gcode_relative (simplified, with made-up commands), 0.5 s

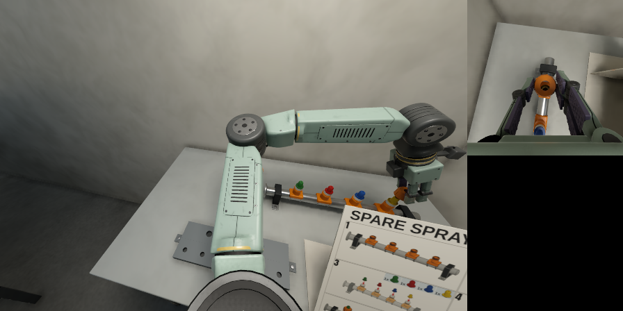R 593 -451 160, 4 -50 -86, -100 -7 -1, 39. Base. Camera 240 12 534, 75 11 -65, 15 -99 0

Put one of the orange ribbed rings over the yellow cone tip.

G91 G1 X-0.1 Y2.8 Z-33.5 A0.0 B0.0 C0.0 S30.3
